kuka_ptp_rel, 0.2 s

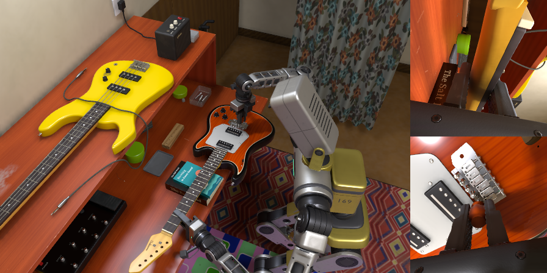R joints 23 88 -11 122 -83 99 -105, 323 -369 104, 2 5 -100, -66 -75 -5, 17. L joints 18 51 -34 114 -136 6 94, 518 145 85, 78 -63 -1, -3 -5 100, 22. Torso joints 222. Base. Camera 263 916 1368, 12 -67 -73, -99 -15 -3

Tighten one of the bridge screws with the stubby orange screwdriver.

R: PTP_REL {A1 -0.33, A2 -0.06, A3 0.30, A4 0.03, A5 -0.05, A6 0.02, A7 -25.50}
R: GRIP(0.4)
L: GRIP(0.0)
